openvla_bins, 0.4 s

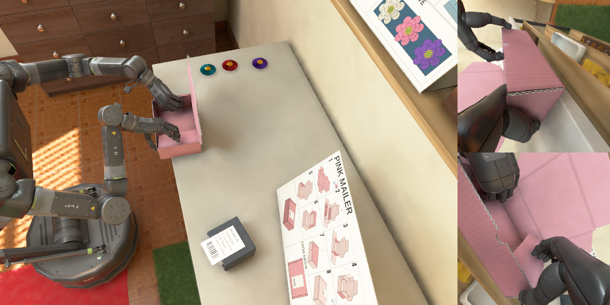R -232 -39 1207, 34 71 62, 87 -48 7, 70, tips 14 4 125, 22 89 126, 4 90 125, -12 90 122, -27 90 109. L -210 -196 1361, 66 19 72, -31 -81 50, 4, tips 13 -38 123, 21 -56 124, 3 -58 124, -13 -59 121, -28 -60 109. Base. Camera 1878, 1 -53 -85

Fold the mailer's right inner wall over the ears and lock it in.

129 136 128 94 114 106 189 128 124 128 128 131 128 128 130 128 128 128 128 127 129 127 128 128 128 128 128 128 0 128 128 128 128 128 128 128 128 128 128 128 128 128 128 128 128 128 128
